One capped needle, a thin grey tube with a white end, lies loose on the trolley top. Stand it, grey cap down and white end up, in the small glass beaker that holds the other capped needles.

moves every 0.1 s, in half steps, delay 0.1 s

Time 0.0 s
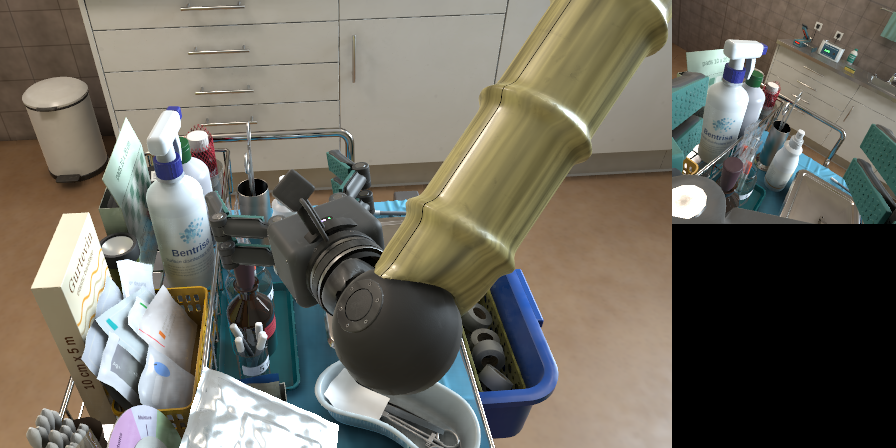C539 R485590370457516589589493544112e583516389

hold
R504504511495498496500
R510510526489492489500
R519516545482488484500
R522520557476486479500
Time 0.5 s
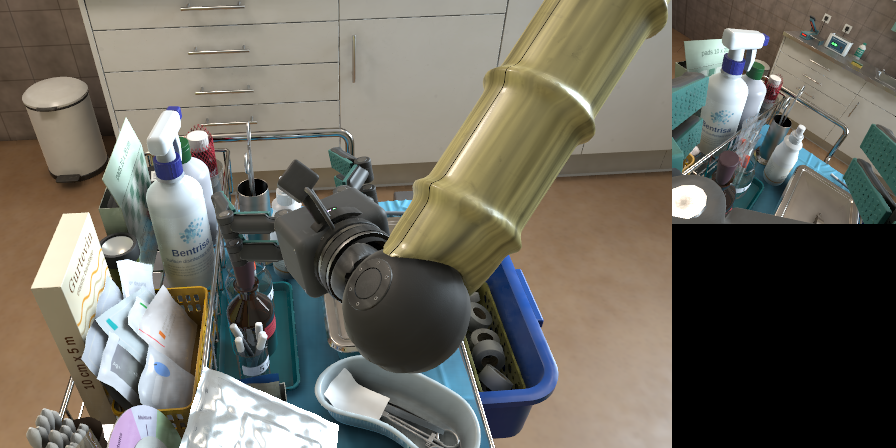C539 R487592375454526585586490549112e585513398

R525526560474484475500
R526526561472484474500
R526526561474484475500
R525524560474484475500
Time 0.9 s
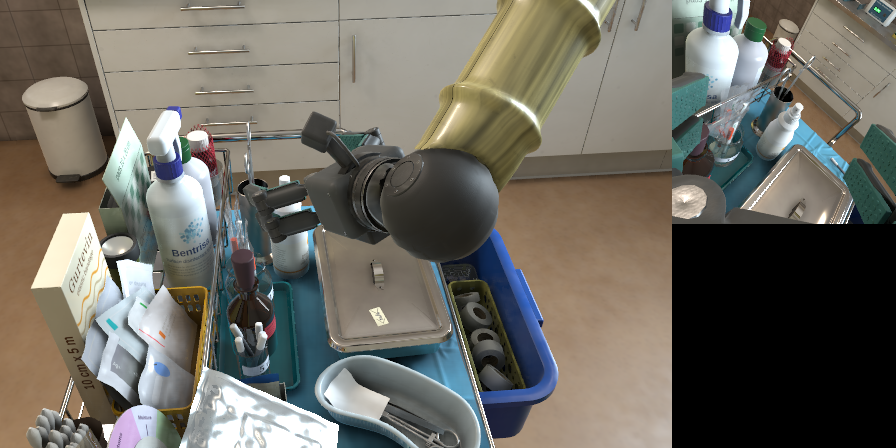C539 R491597387452547574579486560112e588509418

R524526561474484475500
R525528562474482475460
R526530565475482473460
R526530565478480473460
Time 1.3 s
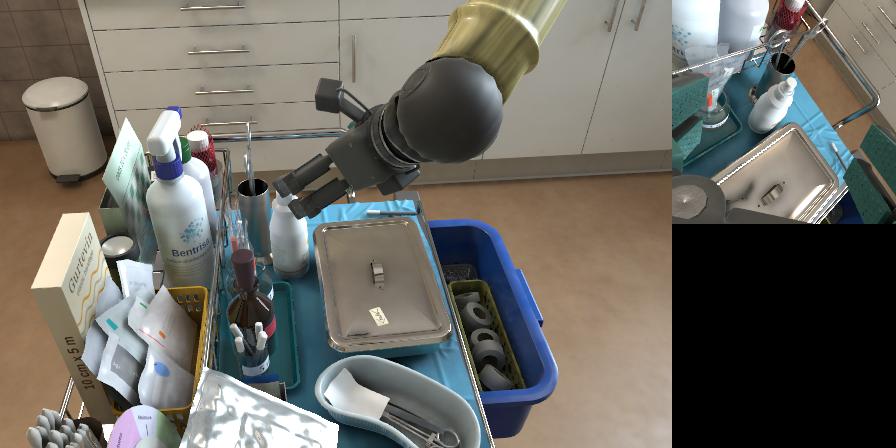C539 R496603400453568557567485573108e593511446

R523530565478480473460
R524530567480480474464
R525532570480478474500
R525534570481478473500
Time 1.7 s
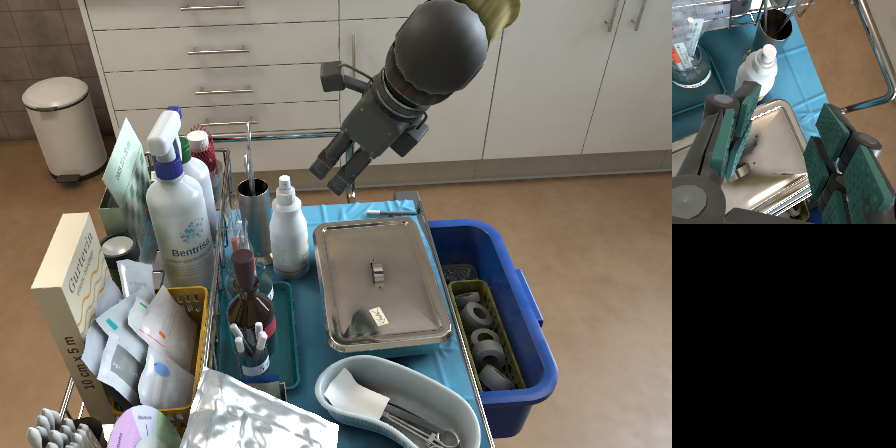C539 R501609415461584539552485584040e599520474

R525534570484476472500
R524536571485476473500
R524536571485476473500
R524538571485474473500
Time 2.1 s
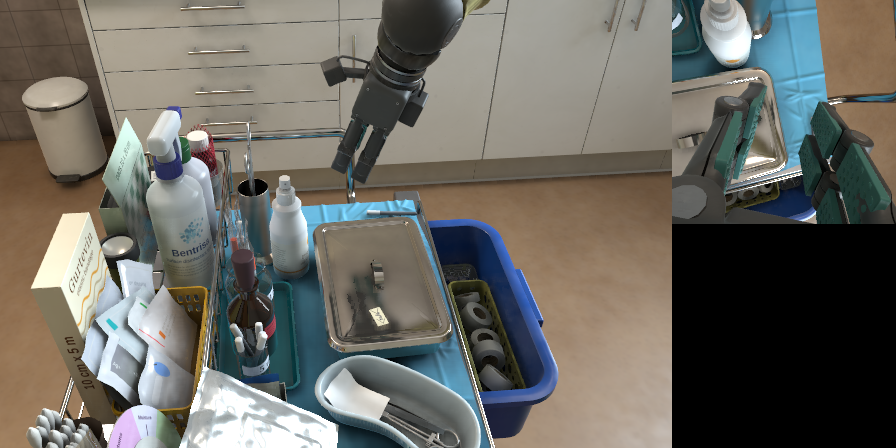C539 R507618432475595520530488595040e607538501

R521544571484474475500
R516550571484476475500e517580566
R508564562488478476500
R498582552489480479500
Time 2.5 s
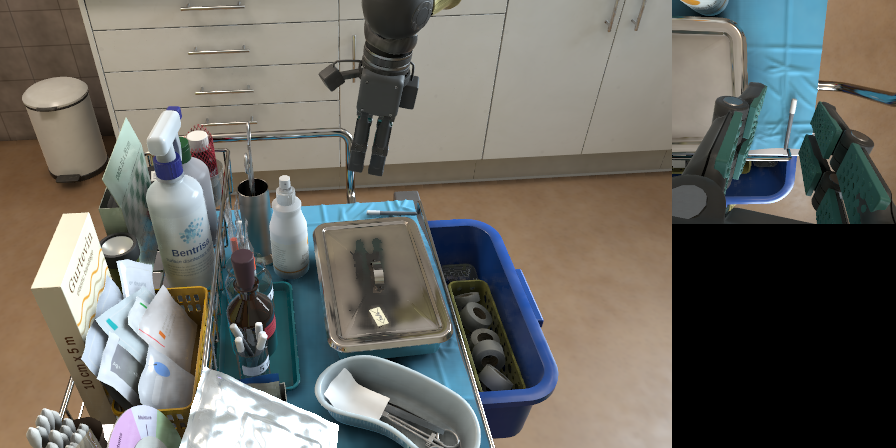C539 R510629447491599505511496599040e611554515

R490584535492484484500
R485576523495488491500
R487552510496494495500
hold
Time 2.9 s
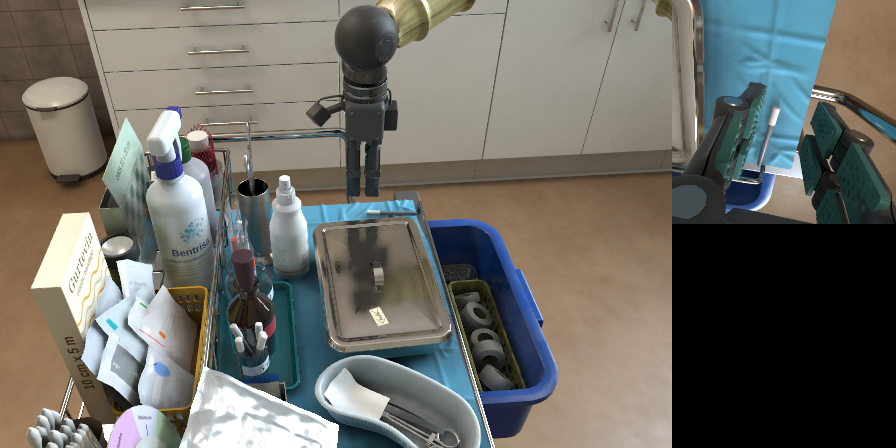C539 R507645453500600500501500600040e607562517

R501502498
hold
hold
hold
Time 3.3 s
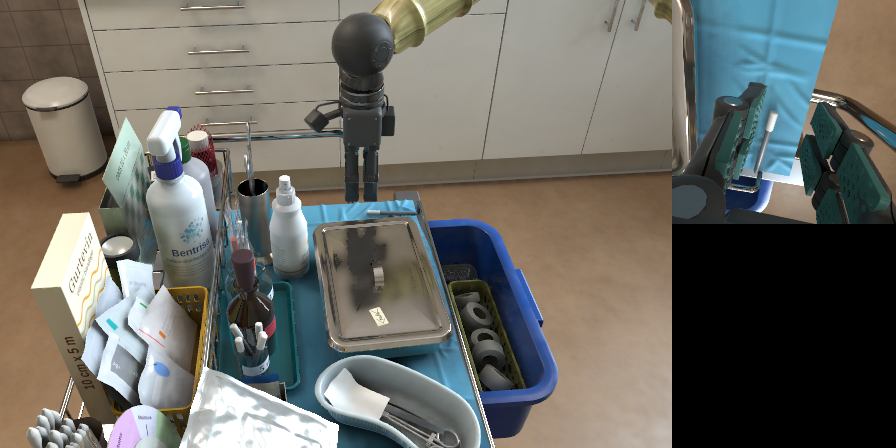C539 R507645453500600500501500600040e607562517

hold
R500498497
hold
R500498497
hold
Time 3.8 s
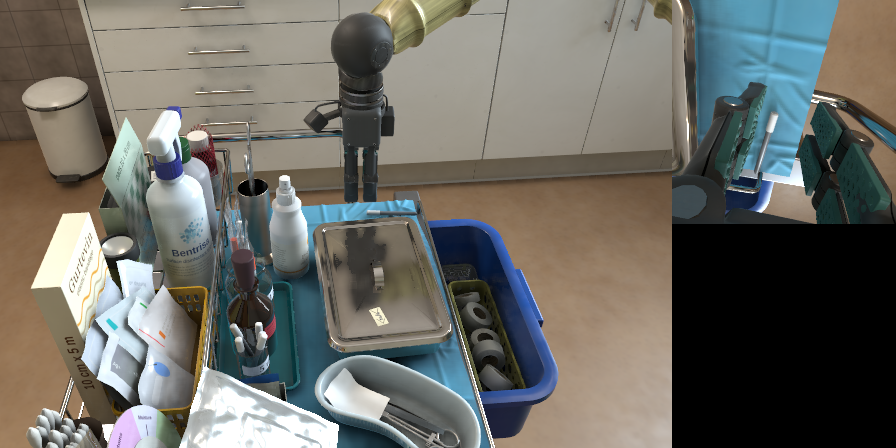C539 R507645453500600500501500600040e606562517

hold
R496516495500500500488
R493534490500502500500
R493544490
R493542492
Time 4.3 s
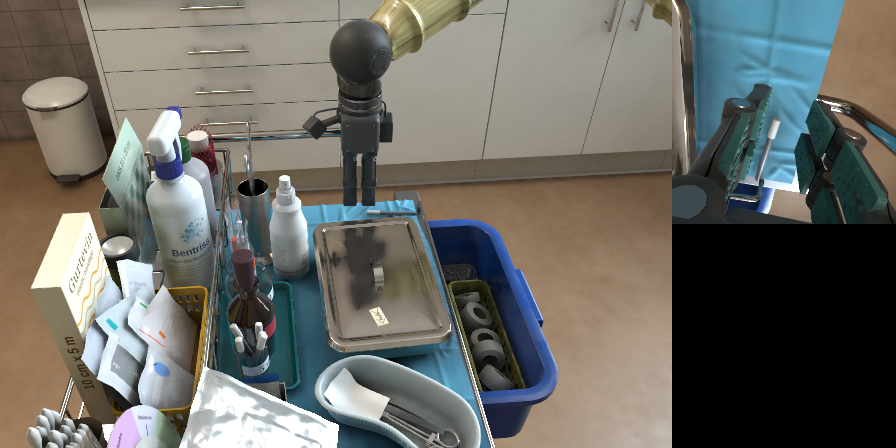C539 R506650452500600500502500600028e603562516

R498534496
R500528497
R501516498
hold
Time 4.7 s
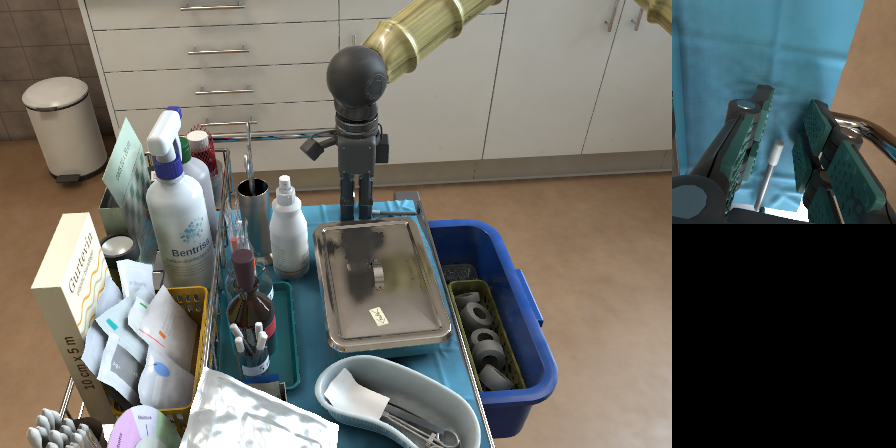C539 R506656451500600500502500600028e602564515

hold
R500504500500500500490
R500500500500500500490
R500500500500500500490
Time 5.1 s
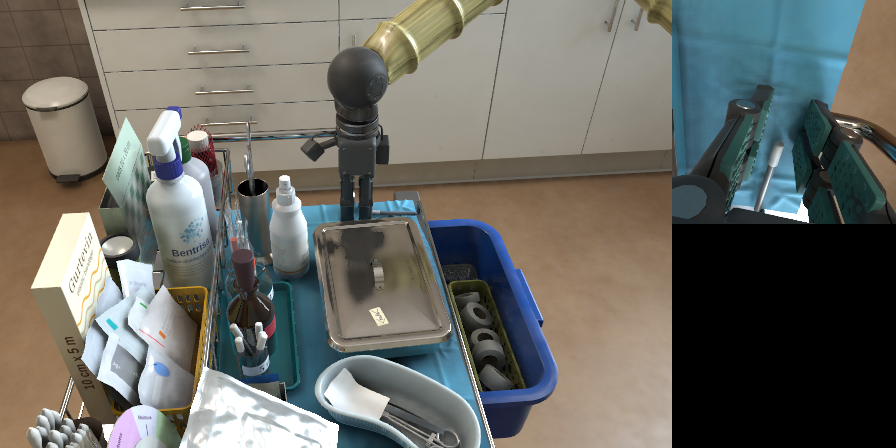C539 R506657451500600500502500600018e602564515

R500500500500500500482
hold
hold
hold
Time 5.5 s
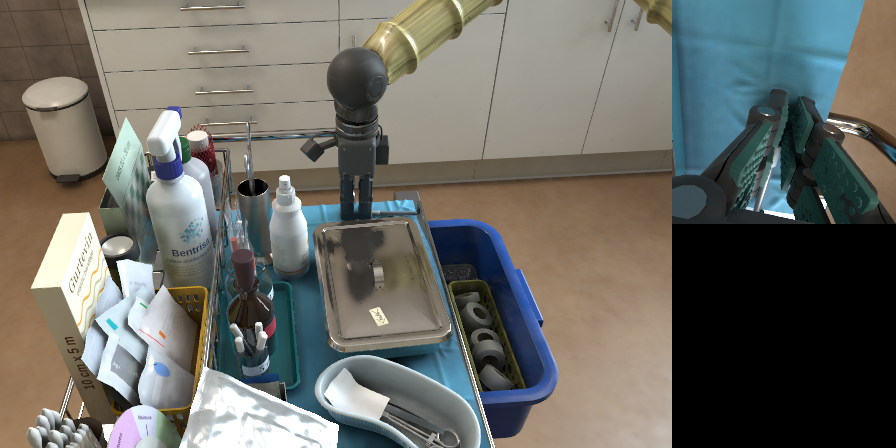C539 R506657451500600500502500600007e602564515

R501498498
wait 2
R487478497
R474454495500502503500
R477436485502506514500
R488430476505510526500
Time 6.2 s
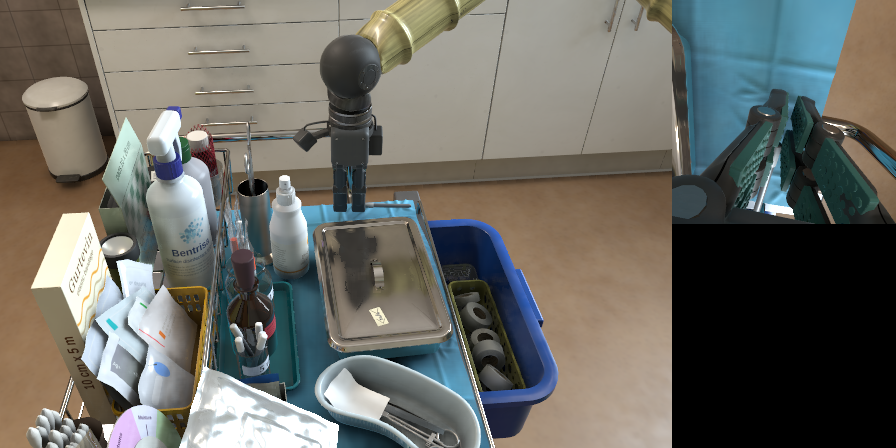C539 R502650451498600500503500600007e601562514

R498424470504512534500
R500424464503512535500
R499432459503510535500
R498434453504510538500e526478500
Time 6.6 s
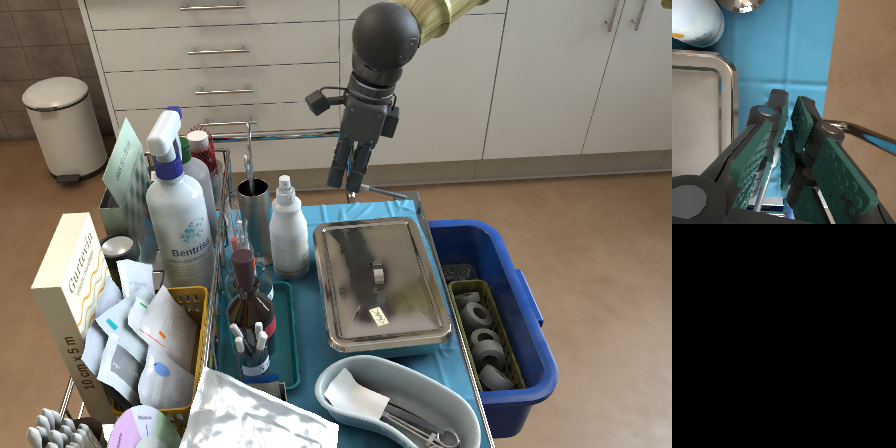C539 R501635444474596504512499599007e608556515

R498438443504508538500e516474492
R496442434504504538500
R493448424504502538500
R491454417504500538500
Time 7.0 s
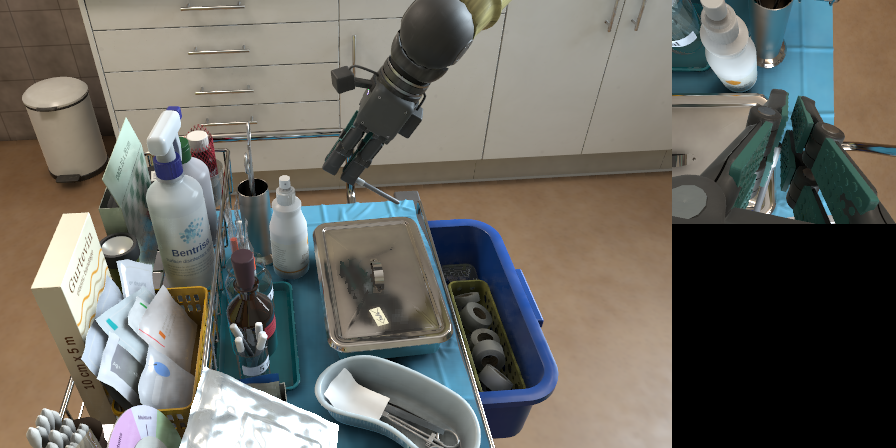C539 R500621429445583509517501599007e611547511

R490460411505498536500
R489464406505496539500
R487468402505494539500
R487470399506492538500
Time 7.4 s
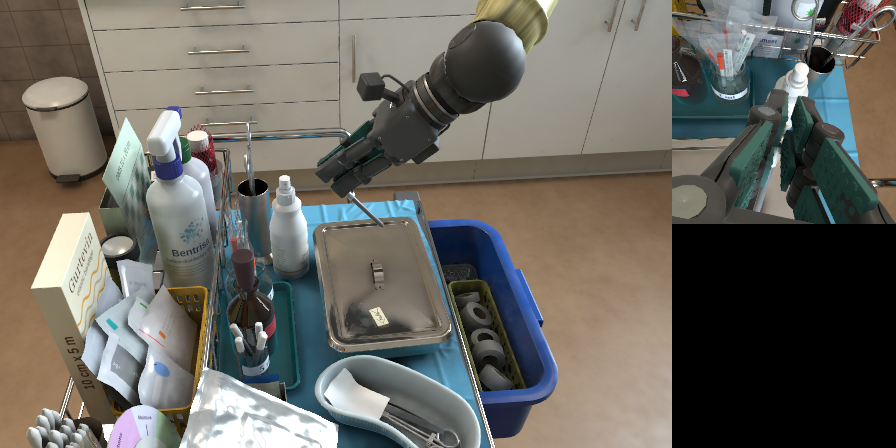C539 R498613410424565510515502599007e605537499

R484474399505492536500
R480476404505492536500
R477480409504492534500
R470482414504492534500
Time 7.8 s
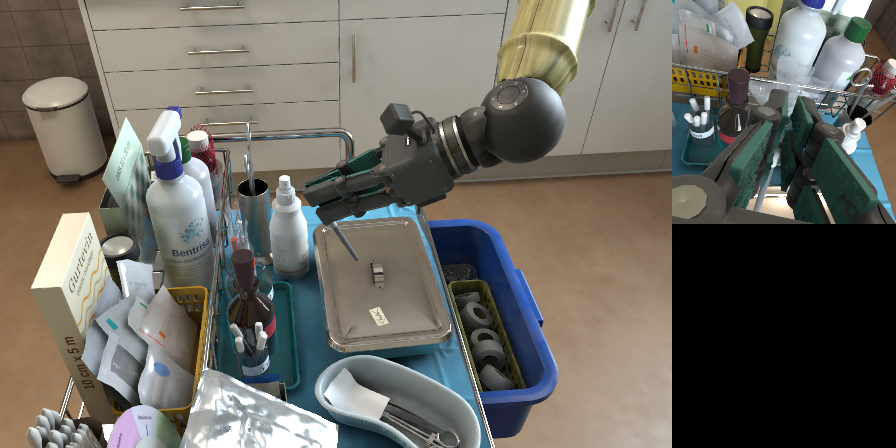C539 R495608391411545508509501600007e596533487

R460488421504490531500
R451494429504490528500
R441500445502490524500
R436506458501490521500
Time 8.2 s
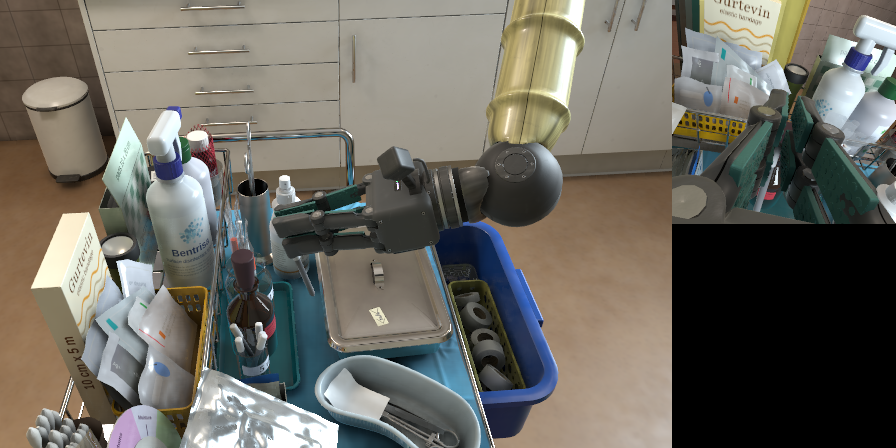C539 R485606373403523502502501600007e580534470

R436510468501490516500
R443510476500492513500
R464506488501494508500
hold
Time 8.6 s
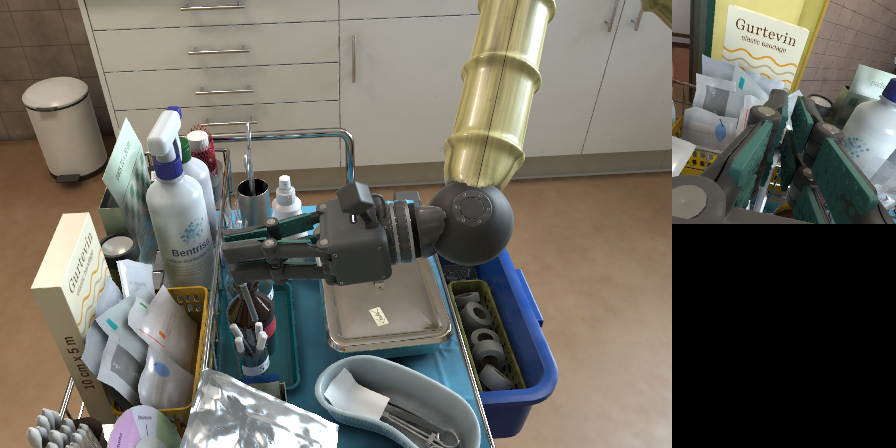C539 R473608367401514496496500600007e572540466

R499498504
hold
hold
hold
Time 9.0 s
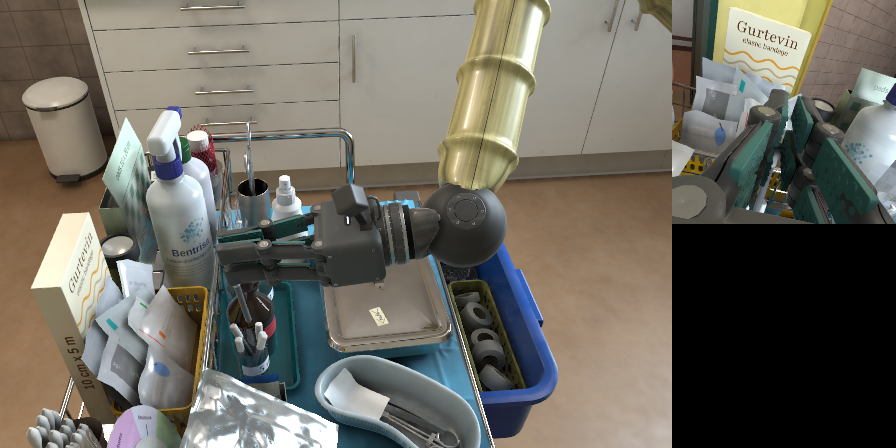C539 R473608367401514495495500600007e572540466

R500500503
hold
hold
hold
R498516499500500497500
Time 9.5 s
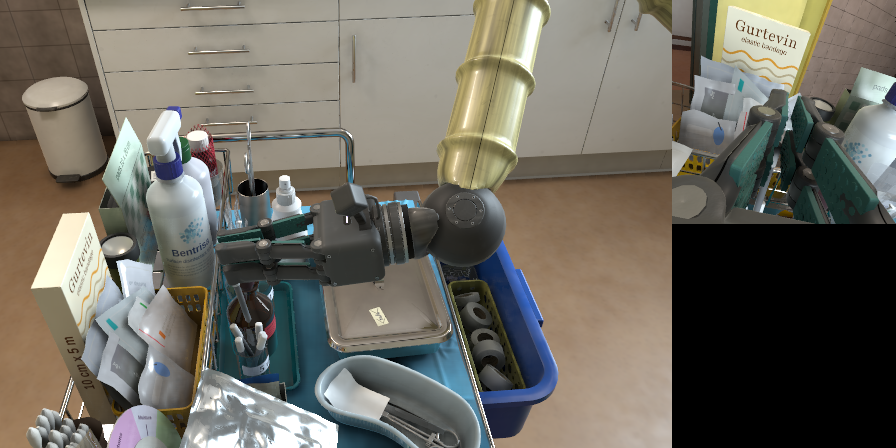C539 R473608368401514495495500600007e572540466

R497530498
R497538498
R500540500
R503540500
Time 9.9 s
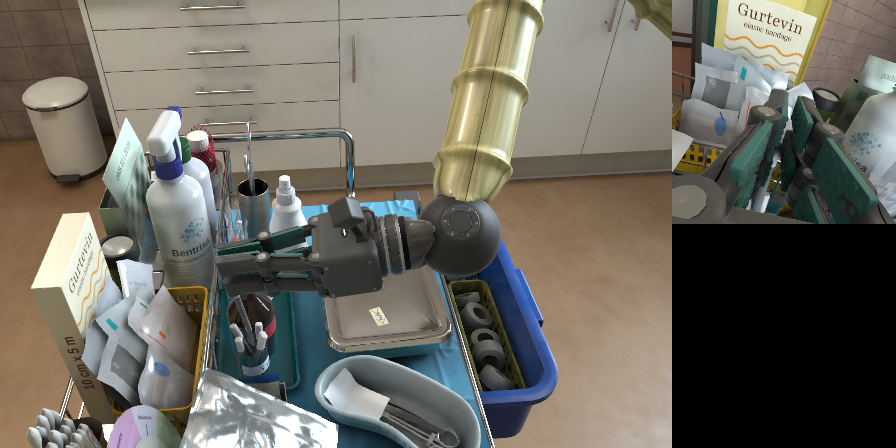C539 R473614368401515495495500600007e569544465

R500540500e485514491
R498538499501500498500e486514489
R501534498e486516492
R503528500
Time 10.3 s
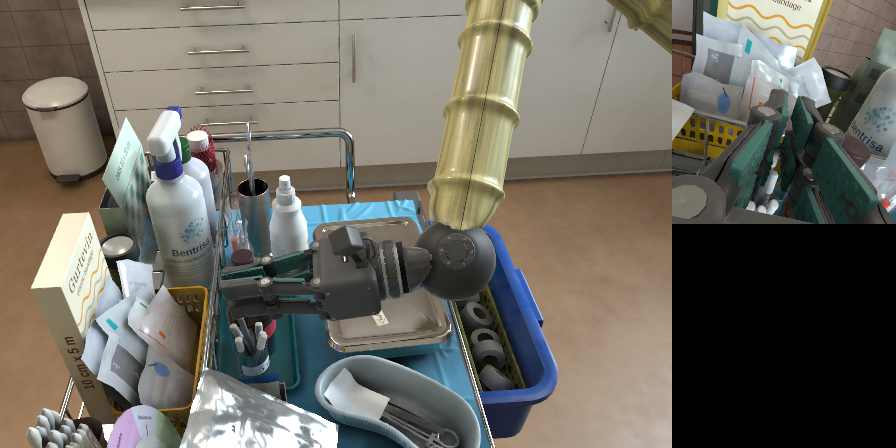C539 R473622368401515495495500600007e566547464

R500524500
R500520500
R500518500
R501514498
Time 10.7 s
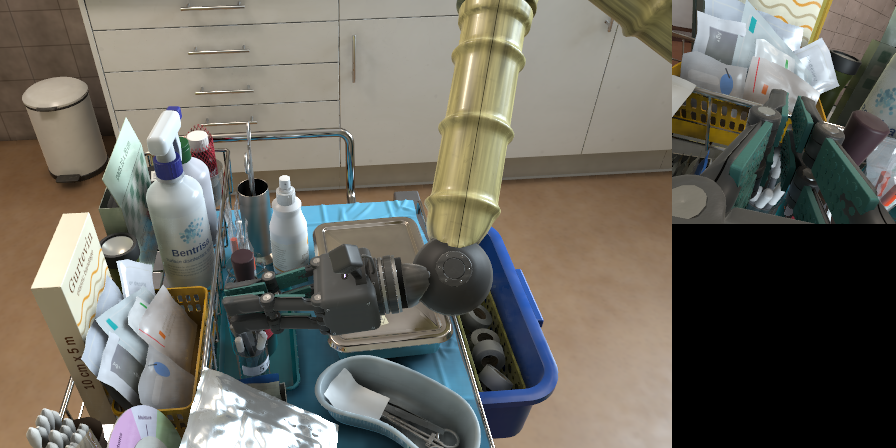C539 R473627368401516496495500600007e564550463

R501508498
hold
R500500500
hold
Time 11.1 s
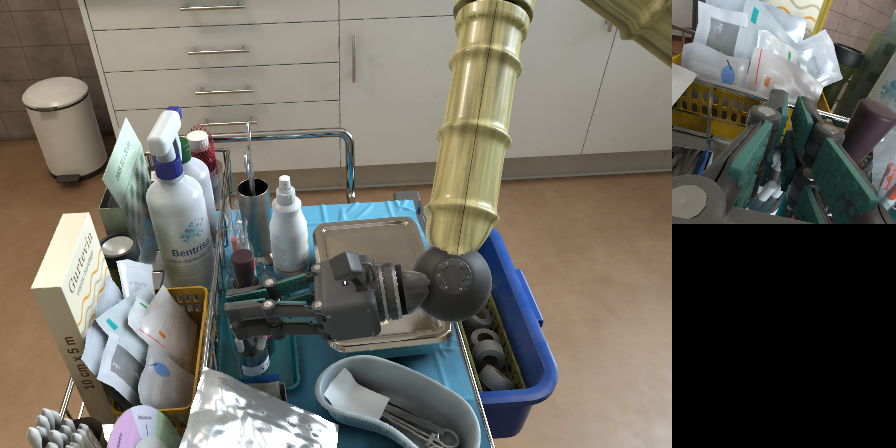C539 R473629368401516496495500600007e563551463

hold
hold
R501500498500500500511
hold
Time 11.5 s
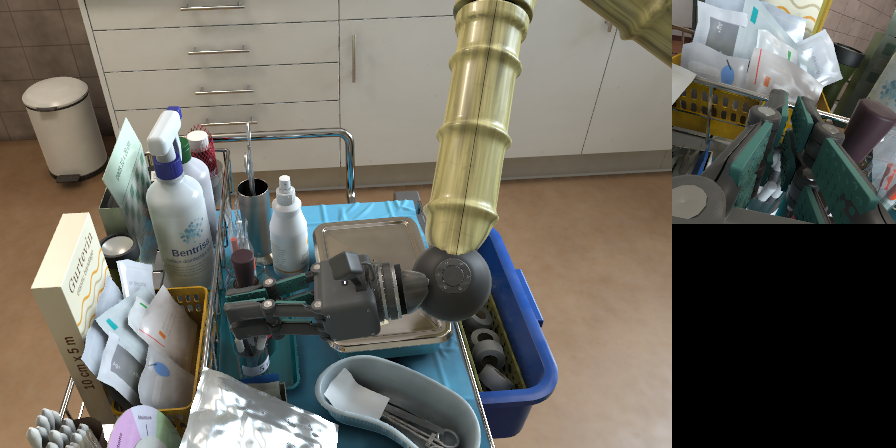C539 R473629368401516496495500600007e563551463

hold
hold
R500496500
R506480499
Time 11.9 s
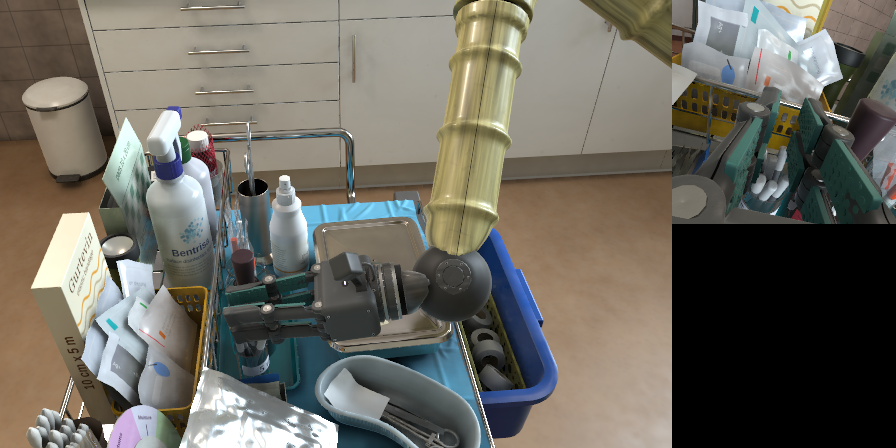C539 R473629368401516496495500600018e563551463

R513464500
R527454501499500494500
R542452502500500490500
R559452502501500486500e549448518
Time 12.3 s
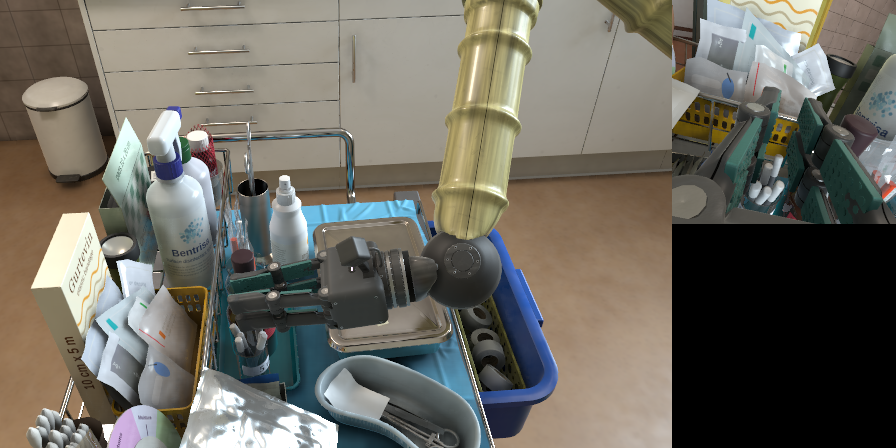C539 R477622368402518495495500600018e569544466

R567454501501500483540e555442517
R573454501500500480540
R574458502501502478540
R566464503502502481534
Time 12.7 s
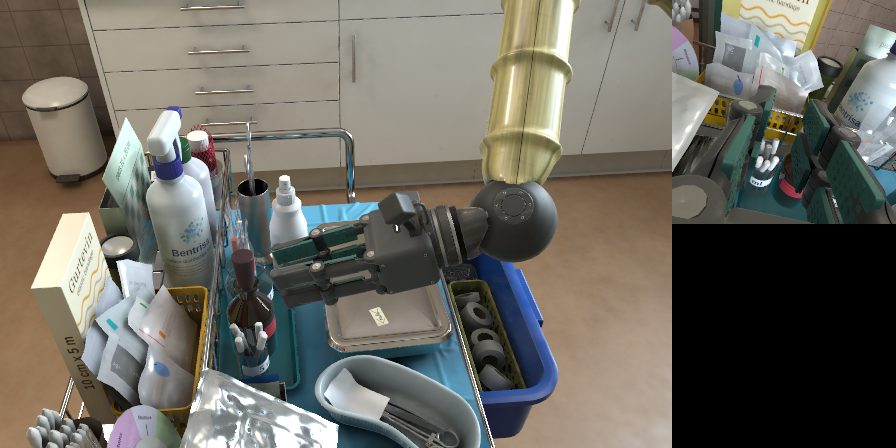C539 R491612368405531495495500600049e581533470

R551470499501500486500
R528484499
hold
R498502499500500497500
